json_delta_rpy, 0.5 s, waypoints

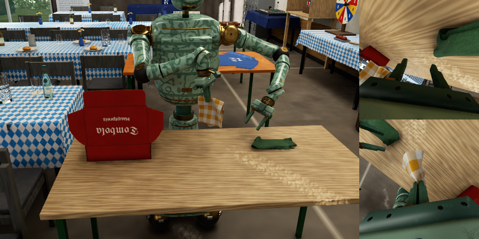R 403 72 1031, 2 18 -98, 77 -63 -10, 3. L 402 305 887, 31 -59 -74, 69 68 -26, 60. Base. Camera 1884 -217 1582, -91 9 -40, 10 100 0

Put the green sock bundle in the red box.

{"right": {"position": {"x": 0.2, "y": -0.6, "z": -9.5}, "rotation": {"roll": 2.5, "pitch": 3.0, "yaw": -27.6}, "grip": 0.00}, "left": {"position": {"x": 20.7, "y": 71.7, "z": -13.6}, "rotation": {"roll": 20.3, "pitch": 14.4, "yaw": 24.7}}, "base": {"forward": 0.0, "left": 0.1, "turn_left": 0.0}}
